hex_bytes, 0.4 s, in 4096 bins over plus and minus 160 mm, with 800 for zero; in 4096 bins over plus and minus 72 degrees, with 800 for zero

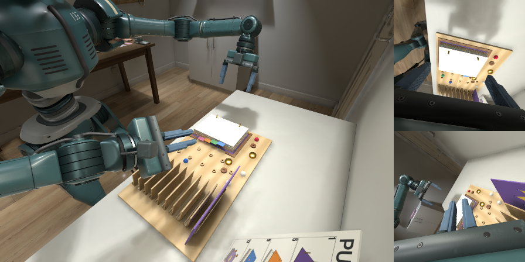R -26 279 318, 78 27 56, 31 62 -72, 12. L 143 330 692, -24 92 -30, 79 1 -61, 110. Base. Camera 522, -2 63 77, 100 2 0

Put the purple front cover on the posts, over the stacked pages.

94DB405A588F6C6690E2F800800800800800800000800800800
